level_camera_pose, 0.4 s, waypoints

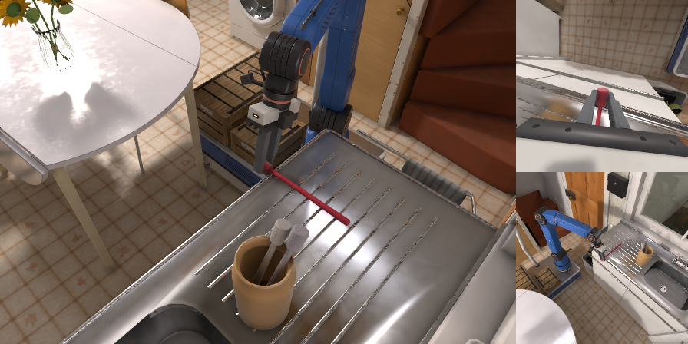R 13 756 679, -16 95 -26, 65 30 69, 26. Camera 762, 0 75 66, 100 0 0
R503689420484595474565530569026

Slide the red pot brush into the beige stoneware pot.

R501673416470590469547542577000
